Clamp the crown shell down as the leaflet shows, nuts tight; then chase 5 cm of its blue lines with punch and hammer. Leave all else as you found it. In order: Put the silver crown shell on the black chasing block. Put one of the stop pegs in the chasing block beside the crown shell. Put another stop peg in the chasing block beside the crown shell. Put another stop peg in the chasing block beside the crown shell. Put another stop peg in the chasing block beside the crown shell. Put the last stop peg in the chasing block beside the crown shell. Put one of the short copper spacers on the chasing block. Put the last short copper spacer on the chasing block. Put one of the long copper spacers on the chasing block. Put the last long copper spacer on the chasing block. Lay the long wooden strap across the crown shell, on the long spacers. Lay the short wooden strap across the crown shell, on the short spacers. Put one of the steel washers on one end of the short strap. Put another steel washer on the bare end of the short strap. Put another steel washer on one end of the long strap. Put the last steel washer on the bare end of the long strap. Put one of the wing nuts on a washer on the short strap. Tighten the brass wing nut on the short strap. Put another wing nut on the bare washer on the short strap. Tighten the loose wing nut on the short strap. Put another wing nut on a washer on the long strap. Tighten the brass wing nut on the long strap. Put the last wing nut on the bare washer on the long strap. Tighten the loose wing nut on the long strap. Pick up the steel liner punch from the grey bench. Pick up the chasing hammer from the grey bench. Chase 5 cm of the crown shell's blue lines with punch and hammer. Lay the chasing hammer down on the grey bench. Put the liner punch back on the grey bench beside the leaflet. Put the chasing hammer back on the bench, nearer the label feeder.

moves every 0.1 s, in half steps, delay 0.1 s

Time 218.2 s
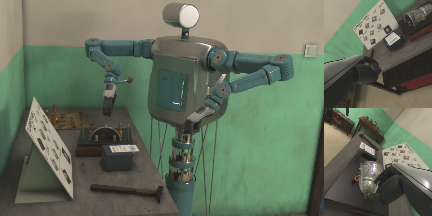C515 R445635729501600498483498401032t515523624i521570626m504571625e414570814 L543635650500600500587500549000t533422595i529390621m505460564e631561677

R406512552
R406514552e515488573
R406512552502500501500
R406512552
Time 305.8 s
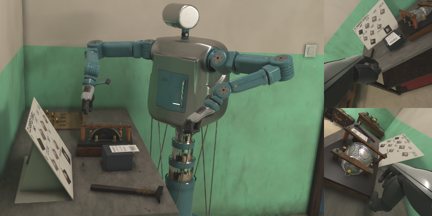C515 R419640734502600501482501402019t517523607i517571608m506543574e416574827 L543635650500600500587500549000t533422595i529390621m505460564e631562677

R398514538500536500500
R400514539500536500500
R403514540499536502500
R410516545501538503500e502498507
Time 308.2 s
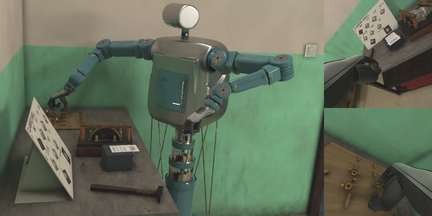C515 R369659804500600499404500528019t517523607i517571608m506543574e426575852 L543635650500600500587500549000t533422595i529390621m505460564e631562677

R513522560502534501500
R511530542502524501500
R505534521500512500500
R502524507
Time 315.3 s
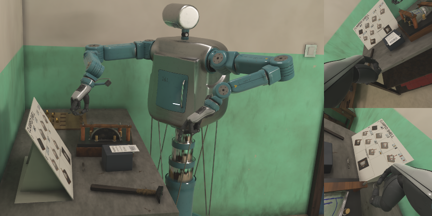C515 R420630691500600500443500418008t518531606i518562608m506544564e420574783 L543635650500600500587500549000t533422595i529390621m505460564e631562677

R505522491
hold
hold
hold
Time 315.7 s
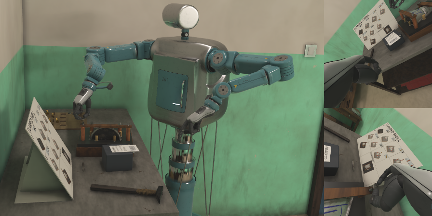C515 R422633688500600500446500416008t518531606i518562608m506544564e422576780 L543635650500600500587500549000t533422595i529390621m505460564e631562677

R500504500
R502508501497500501500
R502510501t500502499
R502512501497500503500
R502512501
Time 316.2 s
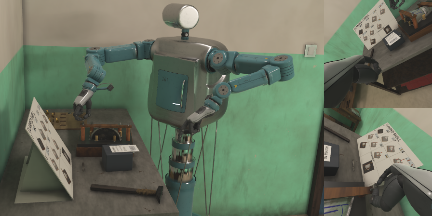C515 R422634688499600499446499416008t518531607i518562608m506544564e422577781 L543635650500600500587500549000t533422595i529390621m505460564e631562677

R500510500497500501500
R500508500
hold
R500504500
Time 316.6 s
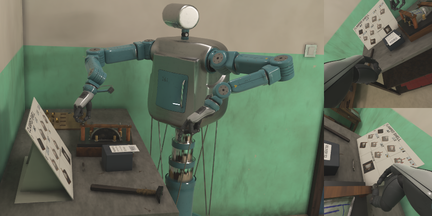C515 R422636688498600497446497416008t518530607i518561608m506544564e422578781 L543635650500600500587500549000t533422595i529390621m505460564e631562677

R500504500
R500504500
R500506500
R500508500
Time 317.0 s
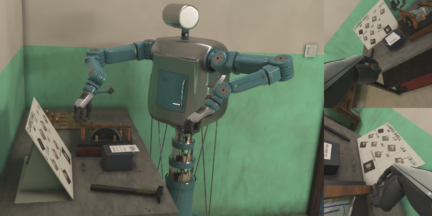C515 R422637688498600497446497416008t518530607i518561608m506544564e422579781 L543635650500600500587500549000t533422595i529390621m505460564e631562677

R500510500
R500510500
R500510500
R500510500
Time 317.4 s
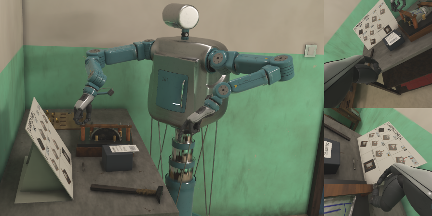C515 R422639688498600497446497416008t518530607i518561608m506544564e422580781 L543635650500600500587500549000t533422595i529390621m505460564e631562677

R500508500
R500500500
hold
hold
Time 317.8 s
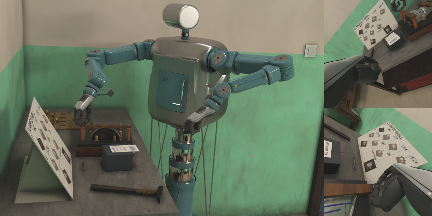C515 R422640688498600497446497416008t518530607i518562608m506544564e422580781 L543635650500600500587500549000t533422595i529390621m505460564e631562677

hold
hold
hold
Rt500502499
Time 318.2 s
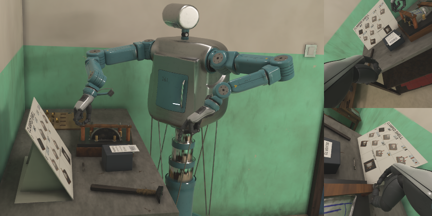C515 R422640688498600497446497416008t518530607i518562608m506544564e422580781 L543635650500600500587500549000t533422595i529390621m505460564e631562677

Rt500501500i500498499
Rt500499500i500501500
hold
Rt500498500i500502500
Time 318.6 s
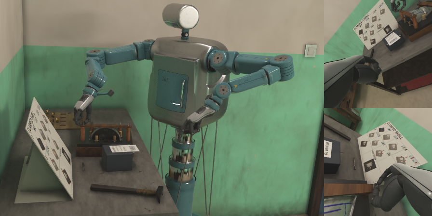C515 R422640688498600497446497416008t518530607i518562608m506544564e422580781 L543635650500600500587500549000t533422595i529390621m505460564e631562677

Rt499495500i499506500m500500502
Rt499493500i499508500m500499506
Rt499495500m500499507
Rm500500506
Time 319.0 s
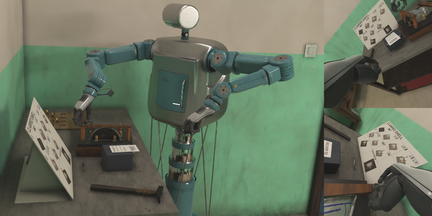C515 R422640688498600497446497416017t517524607i517569608m506543569e422580781 L543635650500600500587500549000t533422595i529390621m505460564e631562677

Rm500500504
hold
hold
R500480500i500500499
R499458504
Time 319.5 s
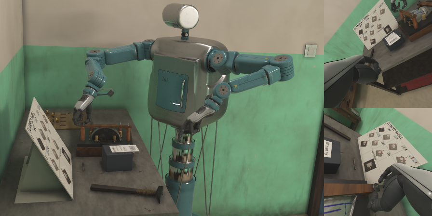C515 R422640688498600497446497416019t517523607i517571608m506543574e422580781 L543635650500600500587500549000t533422595i529390621m505460564e631562677

R493442519500508500500
R489442537500516500500
R482470557500526500500
R476502574500534500500e483494549
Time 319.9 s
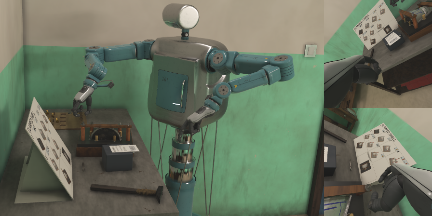C515 R421629691498600497442496419019t517523607i517570607m506543574e420576784 L543635650500600500587500549000t533422595i529390621m505460564e631562677

R475520583503538499500
R476520581503538499500
R476522581503538499500
R474520580500536500500
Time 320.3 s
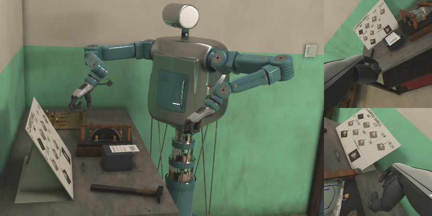C515 R417631706498600498425497434019t517523607i517570607m506543574e417576795 L543635650500600500587500549000t533422595i529390621m505460564e631562677

R475520583500536500500
R475520583503538499500e494504547
R476522581503538499500e497502545
R475520578502536501500e499504546
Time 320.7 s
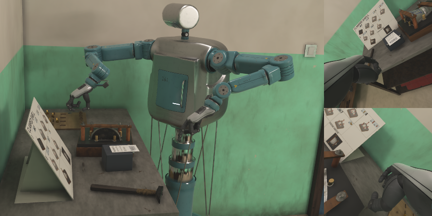C515 R412635723498600498410497457019t517523607i517570607m506543574e415578806 L543635650500600500587500549000t533422595i529390621m505460564e631562677

R476520581500536500500e501504545
R475522583501538498500
R475522583501538498500
R476520581503538499500
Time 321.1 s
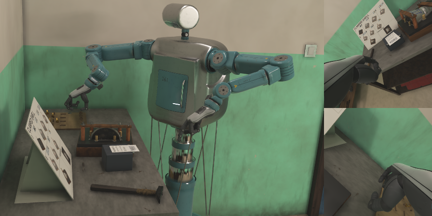C515 R405640743498600499401498487019t517523607i517570607m506543574e415579817 L543635650500600500587500549000t533422595i529390621m505460564e631562677

R476520581502536501500
R476520581500536500500
R476520581500538500500
R474520580501538498500
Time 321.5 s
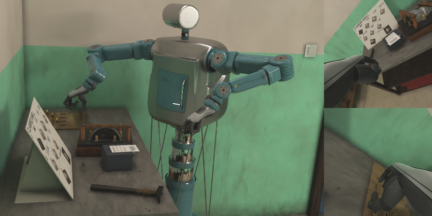C515 R400644760498600500401498514019t517523607i517570607m506543574e417580827 L543635650500600500587500549000t533422595i529390621m505460564e631562677

R474520582501538498500
R475520583500536500500
R475520583502536501500e511488540
R476520581500538500500
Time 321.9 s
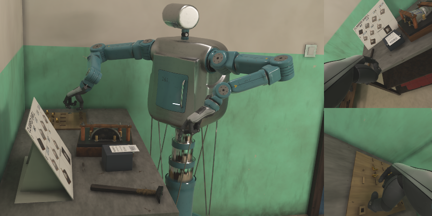C515 R395649777499600500409499541019t517523607i517570607m506543574e419580837 L543635650500600500587500549000t533422595i529390621m505460564e631562677

R474520580500538500500
R475520583501536498500
R475520583501536498500
R476520581500538500500
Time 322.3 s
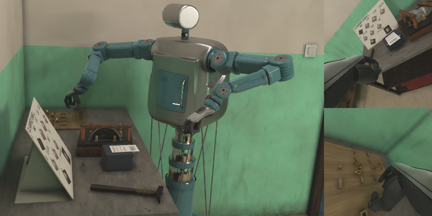C515 R389653795500600500423499564019t517523607i517570607m506543574e422578845 L543635650500600500587500549000t533422595i529390621m505460564e631562677

R476520581500538500500
R476518581500536500500
R476518581500536500500
R474520580500536500500
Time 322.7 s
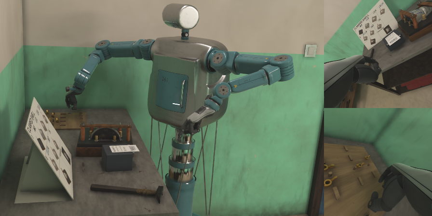C515 R384657812500600500444500583019t517523607i517570607m506543574e425576850 L543635650500600500587500549000t533422595i529390621m505460564e631562677

R475524578500536500500
R479526571500532500500
R487532549500522500500
R493534525502512501500
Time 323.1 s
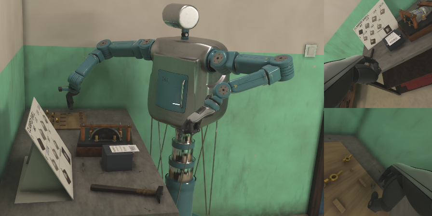C515 R379662829500600500467500594019t517523607i517570607m506543574e426576853 L543635650500600500587500549000t533422595i529390621m505460564e631562677

R497524508
hold
hold
hold
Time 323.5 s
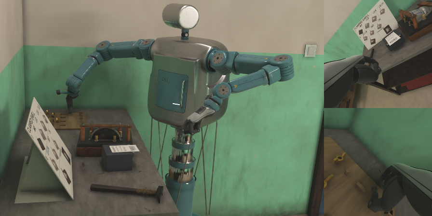C515 R378667832500600500472500596019t517523607i517570607m506543574e426578851 L543635650500600500587500549000t533422595i529390621m505460564e631562677

R500502500
R503506499
R504510499
R504512501
R504510501
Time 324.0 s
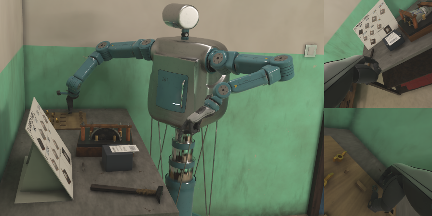C515 R379668832500600501472500596019t517523607i517570607m506543574e426578851 L543635650500600500587500549000t533422595i529390621m505460564e631562677

R502508501
R500508500
R500506500
R500506500
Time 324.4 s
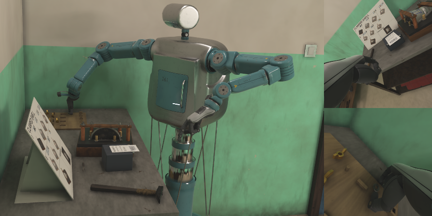C515 R379670832500600500472500596019t517523607i517570607m506543574e425579851 L543635650500600500587500549000t533422595i529390621m505460564e631562677

R500500500
Ri500500501
Rt500501500
hold
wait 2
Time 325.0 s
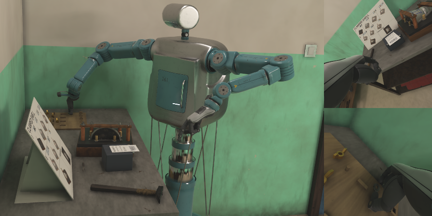C515 R379670832500600501472499596018t517524607i517570608m506543574e425579851 L543635650500600500587500549000t533422595i529390621m505460564e631562677

Rt501505500i501495500
hold
Ri500495500
Ri500495500
Rt500501500i500495500
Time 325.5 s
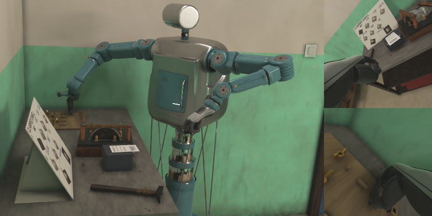C515 R379670832500600501472499596011t518528607i518565608m506543574e425579850 L543635650500600500587500549000t533422595i529390621m505460564e631562677

Rt500502500i501495500
R500502500t500503500i501495500
Rt500500499i500499500
Rt500502498i500498498m500500499
Rt500503498i500497498m500500497
hold
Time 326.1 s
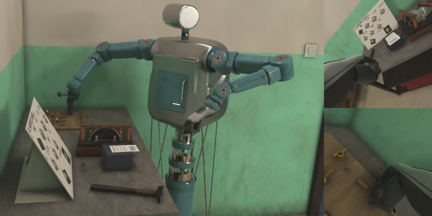C515 R379670832500600500472500596008t518529606i518561608m506543574e425579850 L543635650500600500587500549000t533422595i529390621m505460564e631562677

Rm500500497
Rm500500497
Rm500500497
hold
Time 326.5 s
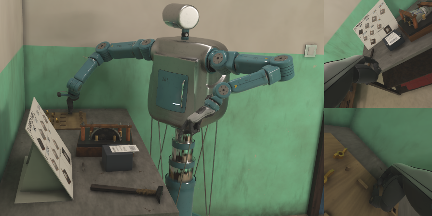C515 R379670832500600500472500596007t518530606i518562608m507543570e425579850 L543635650500600500587500549000t533422595i529390621m505460564e631562677

Rm500500497
hold
R500498500
R500482500m500501498
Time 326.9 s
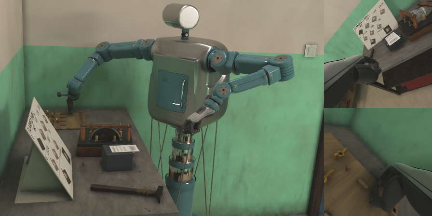C515 R379670832500600500471500596007t518530606i518562608m507543566e425579850 L543635650500600500587500549000t533422595i529390621m505460564e631562677

R499462497499498502500
R496448475499488502500
R493444447500478500500
R488456424501470498500
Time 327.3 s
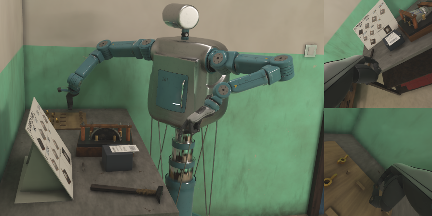C515 R379662828499600500466500594008t518530606i518562608m507544564e426577853 L543635650500600500587500549000t533422595i529390621m505460564e631562677

R486472413500464500500
R485480408500462500500
R485482408500462500500
R485482408500462500500
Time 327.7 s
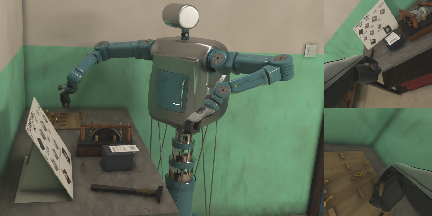C515 R376656810500600500443500582008t518530606i518562608m507544564e424578848 L543635650500600500587500549000t533422595i529390621m505460564e631562677

R485482408498460499500
R487484409498462499500
R489484409500462500500e484502456
R494482409500462500500
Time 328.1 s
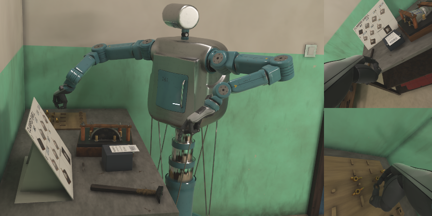C515 R373652790500600500422500563008t518530606i518562608m507544564e420580840 L543635650500600500587500549000t533422595i529390621m505460564e631562677

R497480410499462502500
R505482413499462502500
R513482415498460499500
R521482416498460499500
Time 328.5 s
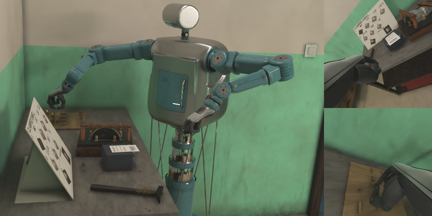C515 R373648771500600500408500538008t518530606i518562608m507544564e417581831 L543635650500600500587500549000t533422595i529390621m505460564e631562677

R529482417500462500500
R537482418500462500500e493496466
R545482420500462500500e494494468
R554482424498462499500e495496471
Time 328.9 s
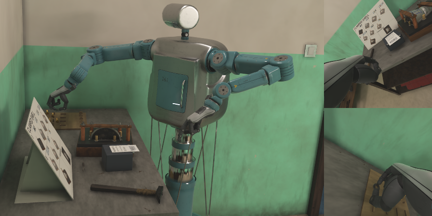C515 R379645756500600500401500514008t518530606i518562608m507544564e416581823 L543635650500600500587500549000t533422595i529390621m505460564e631562677

R562482424498462499500e496498469
R572484428500462500500e497500465
R579482430500462500500e498500463
R586482435500464500500e499502466
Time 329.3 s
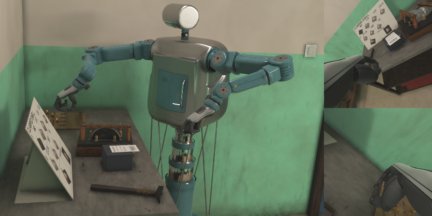C515 R394640738500600500402500482008t518530606i518562608m507544564e415580816 L543635650500600500587500549000t533422595i529390621m505460564e631562677

R591484441500466500500e501502462
R594486444498466499500e503500456
R596486444501468498500e502498452
R597486447501468498500e506500447
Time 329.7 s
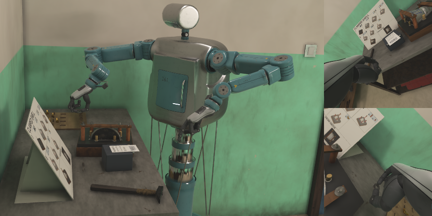C515 R411637727499600499408499460008t518530606i518562608m507544564e415580808 L543635650500600500587500549000t533422595i529390621m505460564e631562677

R597486447500468500500e509502444
R597484447498468499500e512500441
R596486449500468500500e513498439
R596486449500468500500
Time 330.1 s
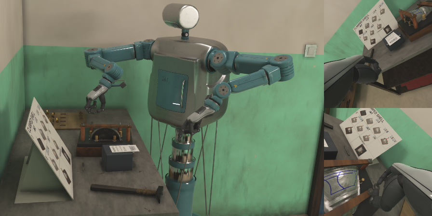C515 R435634714500600499422499438008t518530606i518562608m507544564e417580795 L543635650500600500587500549000t533422595i529390621m505460564e631562677

R597486447501470498500t500501499i501495497
R597484447501470498500
R597484447498468499500e533494431
R594488448498468499500e533492435
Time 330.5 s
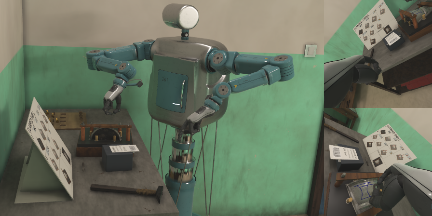C515 R456631703500600500438500421008t518530607i518561607m507544564e422581781 L543635650500600500587500549000t533422595i529390621m505460564e631562677

R589494453500470500500e536496439
R562510467500480500500
R534524482498490499500
R513522494499496497500
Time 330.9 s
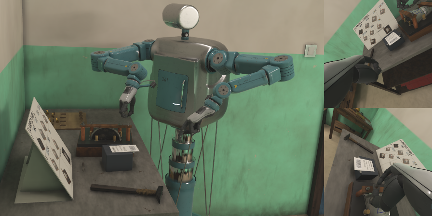C515 R471631695499600500453500412008t518530607i518561607m507544564e430580768 L543635650500600500587500549000t533422595i529390621m505460564e631562677

hold
hold
hold
R498502499501500498500
R498506499500500494500
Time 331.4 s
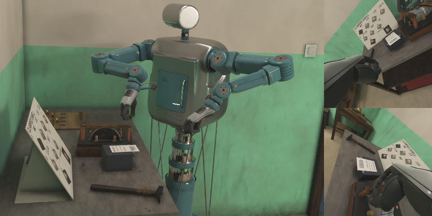C515 R472633694501600500454500411008t518530607i518561607m507544564e430582768 L543635650500600500587500549000t533422595i529390621m505460564e631562677

R497510497500500489500
R497512497500500487500
R497512497500500487500
R499510497500500489500
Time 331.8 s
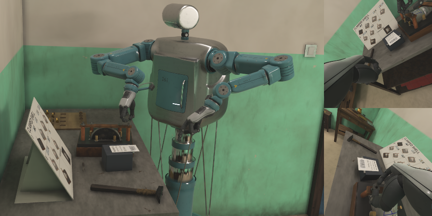C515 R472635694507600500454503411008t518530607i518561607m507544564e429584770 L543635650500600500587500549000t533422595i529390621m505460564e631562677

R499508497500500494500
R498506499
R500506500
hold
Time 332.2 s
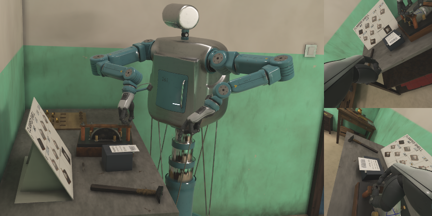C515 R472637693512599500455506411008t518530607i518561607m507544564e429585771 L543635650500600500587500549000t533422595i529390621m505460564e631562677

R500506500
R500508500
R500500500
hold
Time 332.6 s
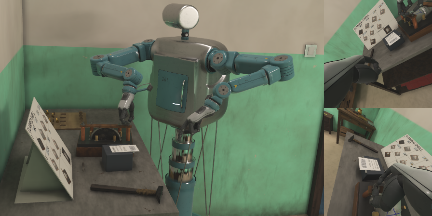C515 R472637693512599500455506411008t518530607i518561607m507544564e429586771 L543635650500600500587500549000t533422595i529390621m505460564e631562677

hold
hold
hold
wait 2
R501498498506500502500
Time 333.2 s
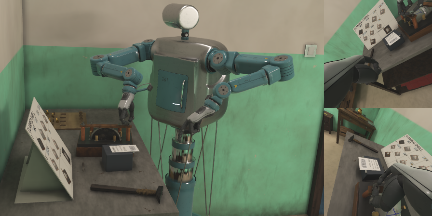C515 R472637693512599500455506411008t518530607i518561607m507544564e429586771 L543635650500600500587500549000t533422595i529390621m505460564e631562677

R501496498511500504500t499502498i501497499
R501498498509500503500
R502502501
hold
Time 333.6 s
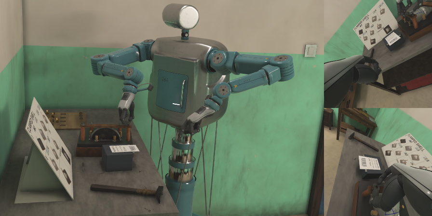C515 R472637693510599505455509411008t518530607i518561607m507544564e430584769 L543635650500600500587500549000t533422595i529390621m505460564e631562677

R499504502
R498504499
R500506500
R500506500
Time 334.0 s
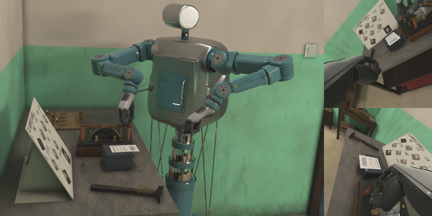C515 R472637693510599506455510411008t518530607i519561608m507544564e430585769 L543635650500600500587500549000t533422595i529390621m505460564e631562677

R500508500
R500510500
R500510500
R500510500
